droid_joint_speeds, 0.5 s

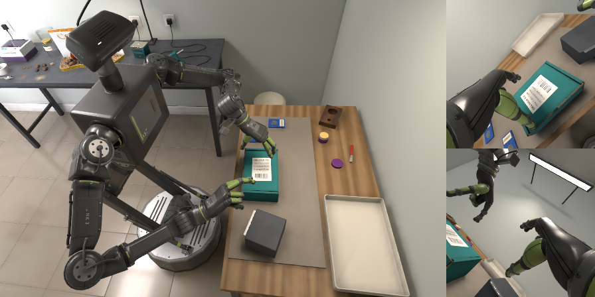R joints 41 66 -77 118 -92 -36 136, 485 -144 985, 81 44 -39, 22 40 89, 96, tips 15 -12 123, 24 105 124, 7 106 125, -10 40 66, -21 39 59. L joints 62 30 -63 116 37 -95 64, 480 68 959, 1 -1 -100, -99 10 -1, 96, tips 15 12 123, 24 -106 124, 6 -107 126, -10 -40 66, -22 -39 60. Torso joints 424. Base. Camera 607 -579 1764, -24 60 -76, 96 27 -9

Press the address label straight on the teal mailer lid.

[0.00, 0.00, 0.00, 0.00, 0.00, 0.00, 0.00, 0.00, 0.000, 0.000, 0.000, 0.000, 0.000, 0.000, 0.000, 0.000, 0.000, 0.000, 0.000, 0.000, 0.000, 0.000, 0.000, -0.02, 0.52, 0.25, 0.39, 0.33, 0.01, -0.09, 0.00, 0.000, 0.000, 0.000, 0.000, 0.000, 0.000, 0.000, 0.000, 0.000, 0.000, 0.000, 0.000, 0.000, 0.000, 0.000, 0.000, 0.000, 0.000, 0.000]
